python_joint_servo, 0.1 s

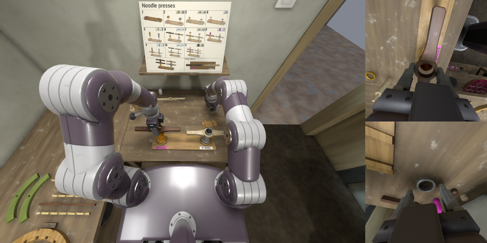R joints -3 50 22 65 -25 34 -109, 597 -217 41, 20 -23 -95, 74 67 -1, 68. L joints -10 2 27 117 0 34 -81, 349 138 166, 0 0 -100, -100 1 0, 57. Torso joints 650. Base. Head 0 57. Camera 11 1 753, 54 0 -84, 0 -100 0
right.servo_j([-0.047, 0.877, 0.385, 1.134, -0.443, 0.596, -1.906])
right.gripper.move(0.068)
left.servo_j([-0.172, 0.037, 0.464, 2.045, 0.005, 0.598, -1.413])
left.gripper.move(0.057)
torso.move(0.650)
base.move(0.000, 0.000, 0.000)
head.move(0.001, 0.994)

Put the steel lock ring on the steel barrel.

right.servo_j([-0.037, 0.940, 0.376, 1.088, -0.447, 0.586, -1.910])
left.servo_j([-0.178, 0.053, 0.483, 2.046, 0.008, 0.560, -1.403])
left.gripper.move(0.046)
head.move(-0.001, 0.993)
